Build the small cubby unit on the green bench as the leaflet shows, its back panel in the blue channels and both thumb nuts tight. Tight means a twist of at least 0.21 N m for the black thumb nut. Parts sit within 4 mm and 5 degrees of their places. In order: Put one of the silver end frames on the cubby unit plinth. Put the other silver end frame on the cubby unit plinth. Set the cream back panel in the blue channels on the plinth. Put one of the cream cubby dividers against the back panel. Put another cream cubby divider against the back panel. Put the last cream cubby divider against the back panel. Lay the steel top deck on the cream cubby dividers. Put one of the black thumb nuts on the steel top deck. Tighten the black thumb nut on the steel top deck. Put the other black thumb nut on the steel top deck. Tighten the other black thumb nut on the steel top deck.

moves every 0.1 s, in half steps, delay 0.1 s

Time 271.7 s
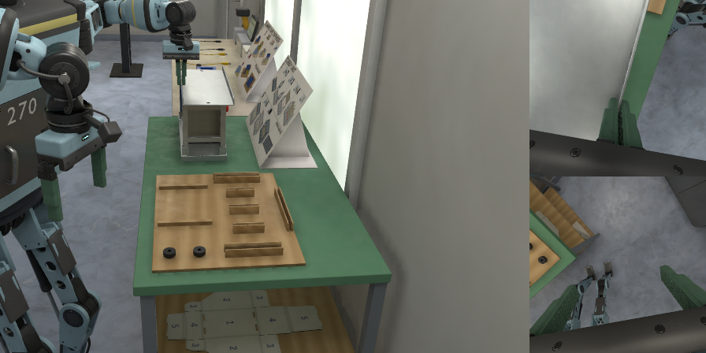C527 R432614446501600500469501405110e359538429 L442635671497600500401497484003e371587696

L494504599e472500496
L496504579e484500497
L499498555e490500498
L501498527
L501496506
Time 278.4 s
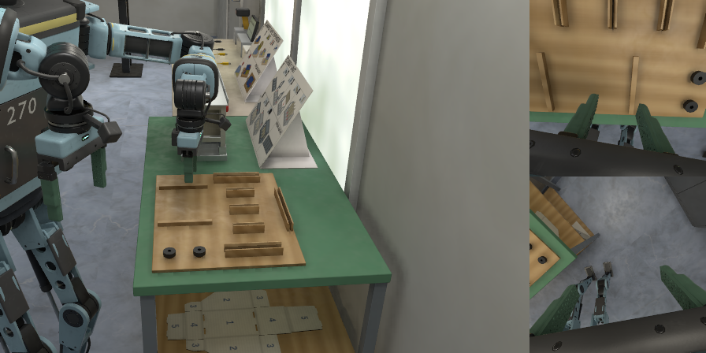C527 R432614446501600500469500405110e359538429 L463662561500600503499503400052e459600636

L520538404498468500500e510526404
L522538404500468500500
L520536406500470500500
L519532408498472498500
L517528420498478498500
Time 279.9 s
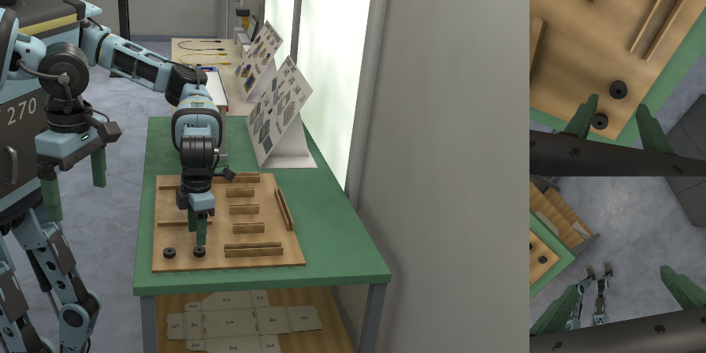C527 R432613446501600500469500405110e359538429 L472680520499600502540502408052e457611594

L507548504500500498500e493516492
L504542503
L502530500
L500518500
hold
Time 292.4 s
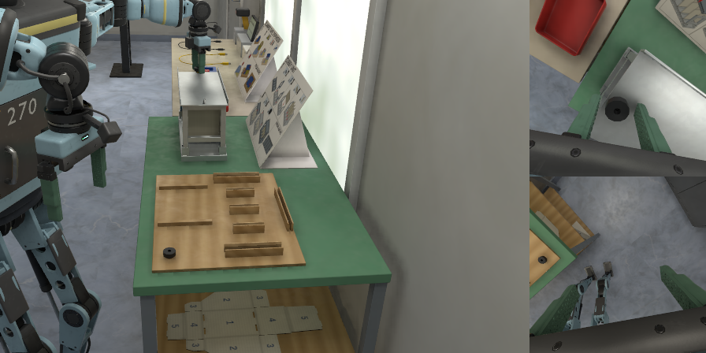C527 R432614446501600500469501405110e359538429 L449644738498600499559501419047e385584697

L500500500500384500500
L502500500500384500500e498504498
L500500500500384500500
L500500500500384500500
L500500500500384500500
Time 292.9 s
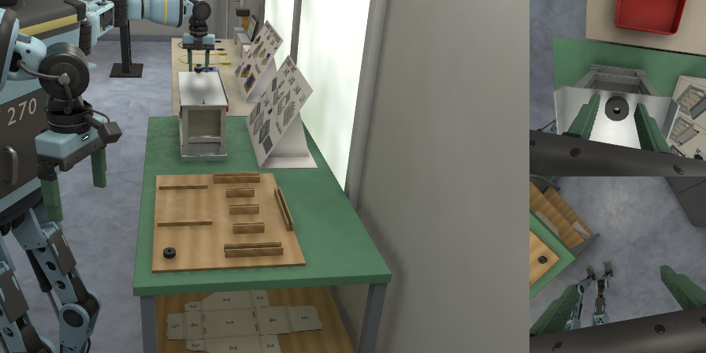C527 R432614446501600500469500405110e359539429 L449644738497600499599503516047e386584697

L500500500500384498500
L500500500500384500500
L500500500500384500500e500504500
L500500500500384500500
L500500500500392500475
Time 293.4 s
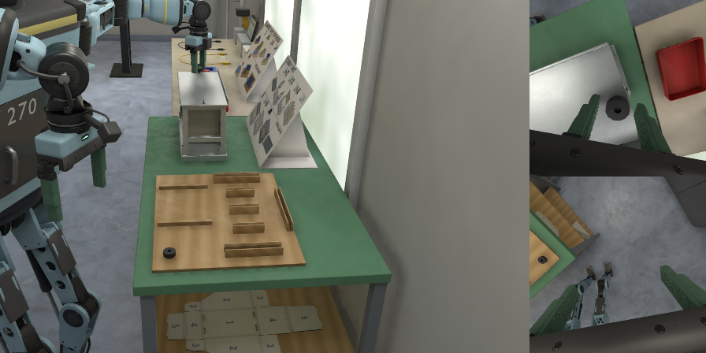C527 R432614446501600500469500405110e359538429 L449644738498600499530502595047e386584697

L500500500500434500500
L500500500500478500500
L500500500500496500500
L500500500500508500500
L500500500500550500500
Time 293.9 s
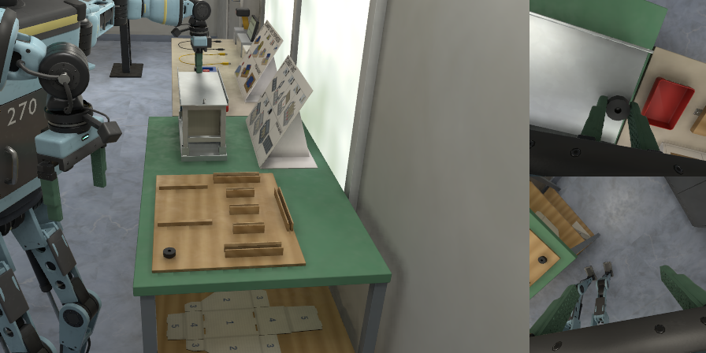C527 R432613446501600500469500405110e359538429 L449644738498600499478501598028e386583697

L500500500500594500500
L500500500500612500500
L500500500500616500500e496508499
L500500500500616500500
L500500500500616500500
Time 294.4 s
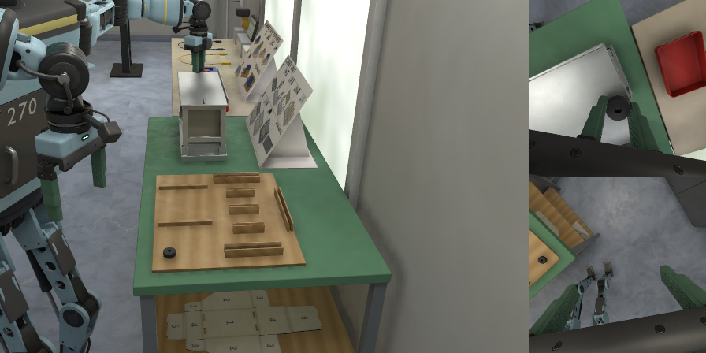C527 R432614446501600500469501405110e359538428 L449644738498600499556502583028e386584697

L500500500500616500500
L500500502500616500500
L502500502500616500500
L502500500500616500500e500506500
L502500500500618498500
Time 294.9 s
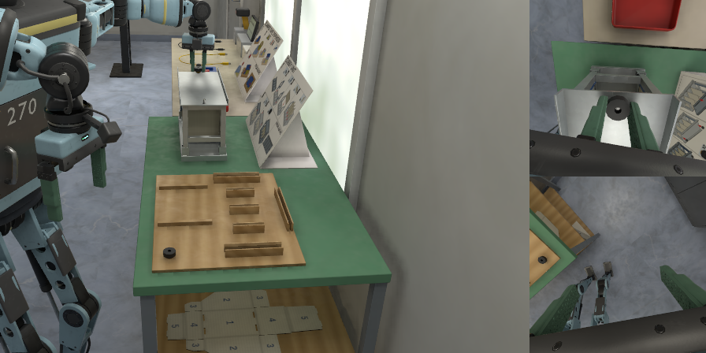C527 R432614446501600500469501405110e359538429 L449644738498600499599502488028e386584697

L502500500500618498500
L502500500500616500500
L502500498500616500500
L502500498500616500500
L502500498500616500500e498508500
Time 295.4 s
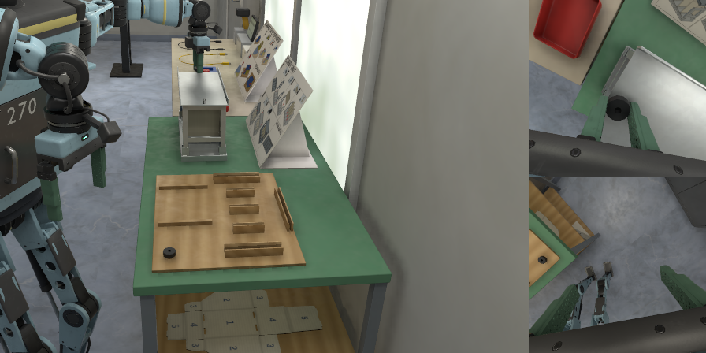C527 R432614446501600500469500405110e359538429 L449644738498600499533500406028e385584697

L502500500500616500500
L502500498498618500500
L502500498500618500500
L502500498500616500500
L502500498498616500500
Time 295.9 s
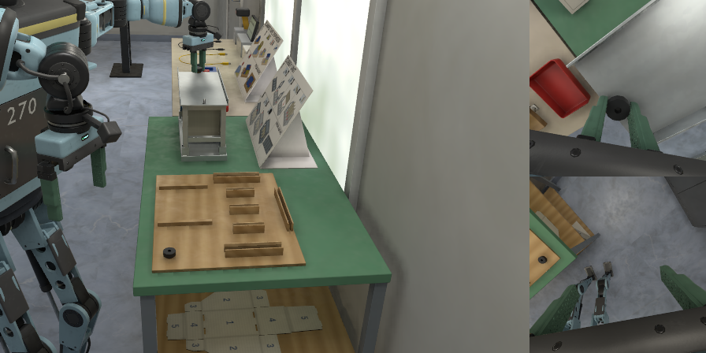C527 R432613446501600500469500405110e359538429 L449644738498600499430498429028e385585697

L502500498500616500500e500504500
L502500498500616500500
L500500498498616500500
L500500500500616500500
L500500500500608500500e500506500
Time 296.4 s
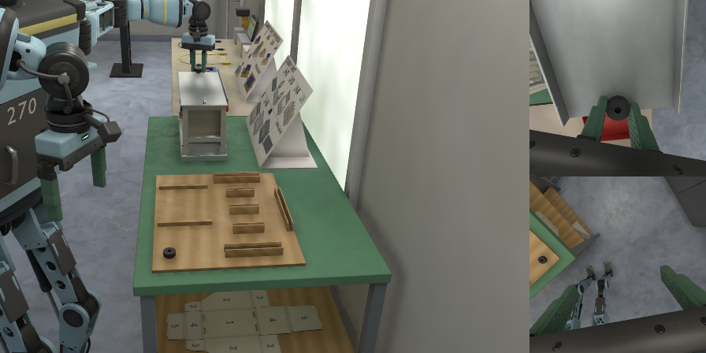C527 R432613446501600500469500405110e359538429 L449644738498600499405498531028e386585697

L500500500500568500500
L500500500500524500500
hold
hold
L500500500500500500510
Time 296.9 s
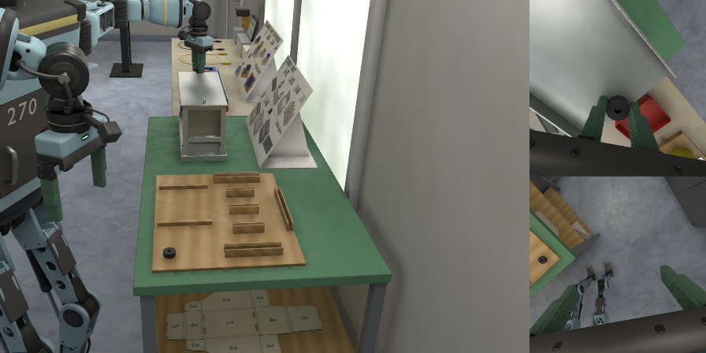C527 R432613446501600500469500405110e359538429 L449644738498600499433499574028e386586697

L500502500500500500509
hold
hold
L500500500500492500510
L500500500500450500500
